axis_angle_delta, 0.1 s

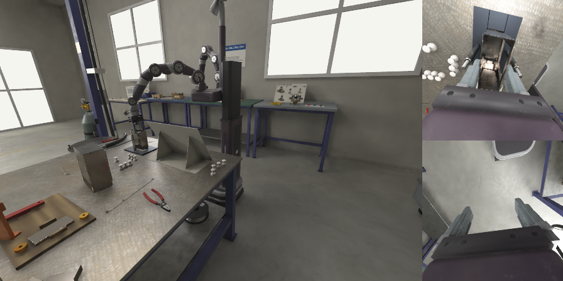R 339 -242 307, 0 0 -100, 0 100 0, 94. L 371 563 160, 0 -1 -100, 2 -100 1, 54. Base. Camera -802 1356 527, 51 -79 -33, -85 -53 -2

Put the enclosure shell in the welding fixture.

right rotation: 0.32 -0.95 -0.02 0.1
left position: 0.1 0.0 -0.1; rotation: 0.64 -0.77 -0.02 0.1; gripper: 4.4
base: 0.0 0.0 0.0
